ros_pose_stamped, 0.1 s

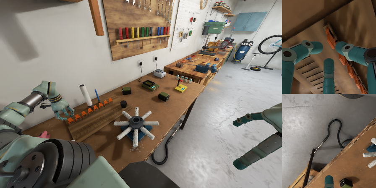R 365 -115 374, 0 0 -100, 0 100 0, 142, tips 0 -82 147, 71 41 147, -71 41 147. L 124 751 104, 0 0 -100, 12 99 0, 24, tips 0 20 147, 17 -10 147, -17 -10 147. Base. Head 38 36. Camera 93 57 631, 64 49 -59, 61 -79 0
right_pose: {position: {x: 0.3650, y: -0.1150, z: 0.3744}, orientation: {x: -0.001, y: -1.000, z: 0.000, w: 0.002}}
right_gripper: {position: 0.1421}
right_thumb: {thumb_x: 0.0000, thumb_y: -0.0818, thumb_z: 0.1467}
right_index: {index_x: 0.0707, index_y: 0.0408, index_z: 0.1467}
right_middle: {middle_x: -0.0707, middle_y: 0.0408, middle_z: 0.1467}
left_pose: {position: {x: 0.1244, y: 0.7507, z: 0.1039}, orientation: {x: -0.059, y: -0.998, z: 0.001, w: 0.001}}
left_gripper: {position: 0.0239}
left_thumb: {thumb_x: 0.0000, thumb_y: 0.0203, thumb_z: 0.1468}
left_index: {index_x: 0.0170, index_y: -0.0096, index_z: 0.1468}
left_middle: {middle_x: -0.0173, middle_y: -0.0101, middle_z: 0.1469}
base: {forward: 0.0000, left: 0.0000, turn_left: 0.000}
head: {pan: 0.661, tilt: 0.630}

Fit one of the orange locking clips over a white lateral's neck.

right_pose: {position: {x: 0.3652, y: -0.1153, z: 0.3743}, orientation: {x: -0.001, y: -1.000, z: 0.000, w: 0.001}}
left_pose: {position: {x: 0.1242, y: 0.7513, z: 0.1004}, orientation: {x: -0.059, y: -0.998, z: 0.000, w: 0.001}}
left_gripper: {position: 0.0244}
left_thumb: {thumb_x: 0.0000, thumb_y: 0.0204, thumb_z: 0.1468}
left_index: {index_x: 0.0169, index_y: -0.0099, index_z: 0.1471}
left_middle: {middle_x: -0.0170, middle_y: -0.0098, middle_z: 0.1471}
